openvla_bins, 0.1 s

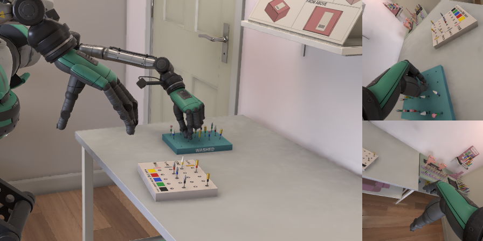R -147 6 1044, -4 95 30, 100 2 8, 96, tips 15 -12 123, 21 106 124, 4 106 125, -13 107 122, -28 104 102. L 22 42 1807, 12 96 26, -60 -14 79, 0, tips 15 -37 124, 16 -54 126, 7 -44 73, -10 -40 65, -22 -39 58. Camera 614, 4 -95 -30

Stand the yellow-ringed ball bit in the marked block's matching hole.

128 128 128 128 128 128 255 128 128 128 128 128 128 128 128 128 128 128 128 128 128 128 128 124 127 131 129 125 0 128 128 128 128 128 128 128 128 128 128 128 128 128 128 128
